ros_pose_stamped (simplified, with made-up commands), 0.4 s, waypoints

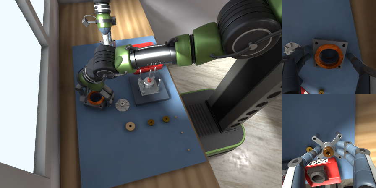R 604 -231 80, 0 0 -100, -9 -100 0, 37, tips 0 -27 145, 12 27 146, -12 27 146. L 688 13 38, 0 0 -100, 88 -47 0, 95, tips 0 56 145, 12 -55 147, -12 -55 147. Base. Camera 630 395 637, -17 -51 -84, -97 24 4
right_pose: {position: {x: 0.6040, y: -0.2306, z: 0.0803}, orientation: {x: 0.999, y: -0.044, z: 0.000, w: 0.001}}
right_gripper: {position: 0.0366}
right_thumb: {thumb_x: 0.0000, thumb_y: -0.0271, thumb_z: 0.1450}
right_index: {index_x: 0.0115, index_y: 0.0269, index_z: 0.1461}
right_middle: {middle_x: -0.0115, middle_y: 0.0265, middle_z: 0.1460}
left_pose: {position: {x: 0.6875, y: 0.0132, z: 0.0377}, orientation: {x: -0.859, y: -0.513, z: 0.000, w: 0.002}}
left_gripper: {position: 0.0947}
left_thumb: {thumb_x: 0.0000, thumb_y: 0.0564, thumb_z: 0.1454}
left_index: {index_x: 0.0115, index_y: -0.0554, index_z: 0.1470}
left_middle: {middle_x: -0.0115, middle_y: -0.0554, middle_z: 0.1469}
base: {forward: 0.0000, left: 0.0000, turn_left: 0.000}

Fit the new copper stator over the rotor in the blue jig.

right_pose: {position: {x: 0.6040, y: -0.2308, z: 0.0805}, orientation: {x: 0.999, y: -0.044, z: 0.000, w: 0.001}}
right_gripper: {position: 0.0217}
right_thumb: {thumb_x: 0.0000, thumb_y: -0.0172, thumb_z: 0.1423}
right_index: {index_x: 0.0115, index_y: 0.0185, index_z: 0.1443}
right_middle: {middle_x: -0.0115, middle_y: 0.0183, middle_z: 0.1442}
left_pose: {position: {x: 0.6876, y: 0.0132, z: 0.0379}, orientation: {x: -0.859, y: -0.513, z: 0.000, w: 0.001}}
left_gripper: {position: 0.0790}
left_thumb: {thumb_x: 0.0000, thumb_y: 0.0471, thumb_z: 0.1454}
left_index: {index_x: 0.0115, index_y: -0.0491, index_z: 0.1470}
left_middle: {middle_x: -0.0115, middle_y: -0.0481, middle_z: 0.1469}
base: {forward: 0.0000, left: -0.0001, turn_left: 0.000}
